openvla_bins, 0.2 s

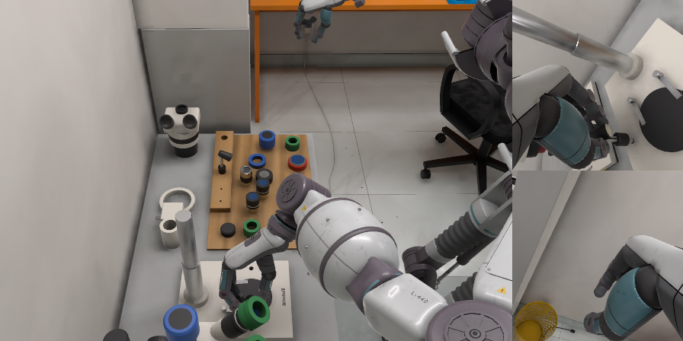R 166 -436 1635, -17 68 71, -97 -24 -1, 15, tips 22 33 154, 23 83 155, 9 55 93. L -13 272 1054, 5 97 25, 99 -7 8, 14, tips 21 -39 153, 33 -73 155, 9 -74 154. Base. Camera 1893, 0 -71 -70

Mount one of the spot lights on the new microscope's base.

128 128 128 128 128 128 32 128 128 128 128 128 128 128 128 128 128 130 130 128 128 128 0 128 128 128 128 128 128 128 128 128 128 128 128
